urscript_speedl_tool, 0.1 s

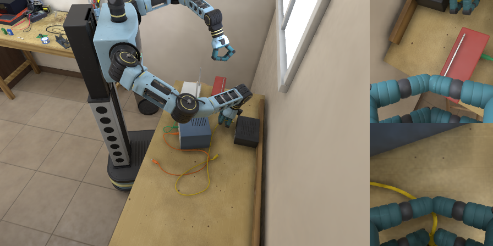R 209 924 789, -28 96 8, 22 -2 97, 0, tips 19 -5 110, 19 7 111, -19 10 109, -19 -10 109. L 222 727 1023, 35 85 -39, -94 28 -21, 0, tips 19 3 108, 19 -6 109, -19 -5 107, -19 4 107. Base. Camera 946, 2 77 64, 100 -2 0

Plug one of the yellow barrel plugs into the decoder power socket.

speedl(in_tool([0.000, 0.000, 0.000, 0.00, 0.00, 0.00]), a=5) # right
rq_move(255) # right
set_thumb([0.000, 0.000, 0.000]) # right
set_index([0.000, 0.000, 0.000]) # right
set_middle([0.000, 0.000, 0.000]) # right
set_ring([0.000, 0.000, 0.000]) # right
speedl(in_tool([0.000, 0.000, 0.000, 0.00, 0.00, 0.00]), a=5) # left
rq_move(255) # left
set_thumb([0.000, 0.000, 0.000]) # left
set_index([0.000, 0.000, 0.000]) # left
set_middle([0.000, 0.000, 0.000]) # left
set_ring([0.000, 0.000, 0.000]) # left
set_base([0.000, 0.000, 0.00])
